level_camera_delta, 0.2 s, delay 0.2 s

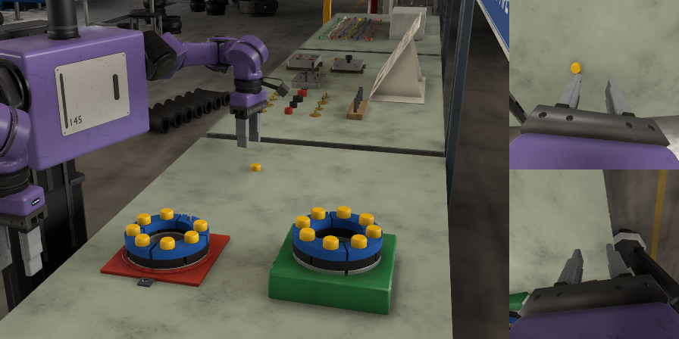R -360 480 850, 0 100 0, -95 0 32, 44. L -15 498 1491, 0 100 -2, -51 -1 -86, 46. Base. Camera 595, 0 36 93, 100 0 0

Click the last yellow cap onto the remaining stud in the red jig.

R500500499 L516554542502500500500 B500500500
